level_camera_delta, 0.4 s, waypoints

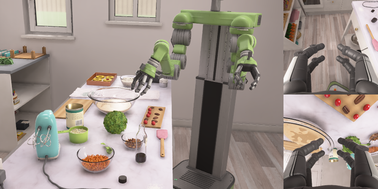R -7 449 1492, -47 85 -22, 40 -2 -92, 35, tips 18 -25 147, 18 26 147, -18 25 146, -18 -25 146. L 507 363 1344, -14 71 -69, -98 0 20, 31, tips 18 24 147, 18 -23 147, -18 -24 147, -18 23 147. Base. Camera 1519, 1 30 95, 100 -3 0

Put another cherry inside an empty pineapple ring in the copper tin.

R537566394503492499499t500500500i500501500m500500500r500500500 L500500500500500500499t500500500i500500500m500499500r500500500 B500500500
